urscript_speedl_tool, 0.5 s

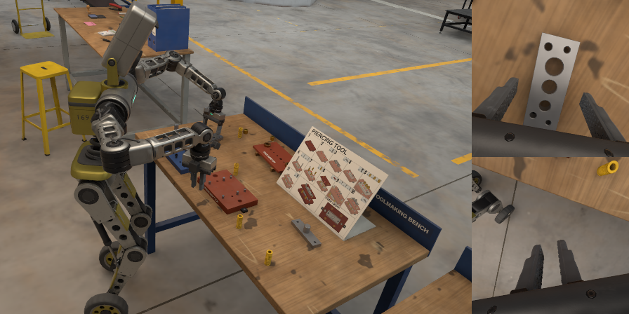R -49 840 1183, 0 100 0, 91 0 -42, 21. L -29 982 1853, -11 98 -13, -74 0 67, 86. Base. Camera 1032, 5 51 86, 99 -10 0

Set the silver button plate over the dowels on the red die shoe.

speedl(in_tool([0.000, 0.000, 0.000, 0.00, 0.00, 0.00]), a=5) # right
rq_move(207) # right
speedl(in_tool([-0.004, 0.000, 0.019, 0.00, 0.00, 0.00]), a=5) # left
rq_move(57) # left
set_base([0.000, 0.000, 0.000])
